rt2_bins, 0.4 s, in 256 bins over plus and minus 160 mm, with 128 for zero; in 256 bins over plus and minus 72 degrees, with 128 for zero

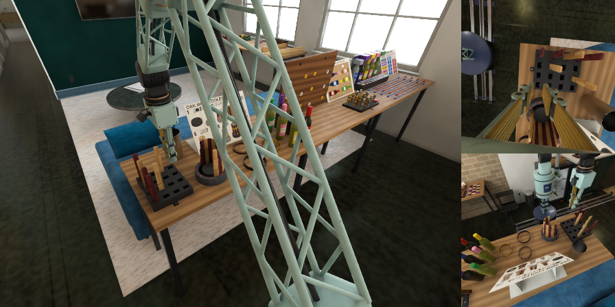R 808 -81 246, 0 -2 -100, 100 -4 0, 26. Base. Camera 51 159 810, 65 -47 -59, -59 -81 0

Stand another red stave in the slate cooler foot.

0 132 201 119 128 128 132 218 128 128 128
